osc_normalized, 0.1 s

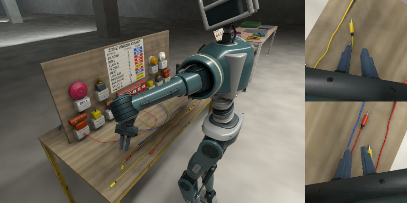R 294 -278 65, 27 -42 -87, -83 -55 1, 20. L 330 416 73, -15 48 -87, 96 29 0, 20. Base. Camera -206 844 744, 53 -68 -51, -80 -60 -3

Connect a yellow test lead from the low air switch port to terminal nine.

[-0.041, -0.004, -0.017, 0.005, -0.001, -0.043, 0.63, -0.047, 0.080, -0.033, 0.002, 0.002, 0.109, 0.63, 0.000, 0.000, 0.000]
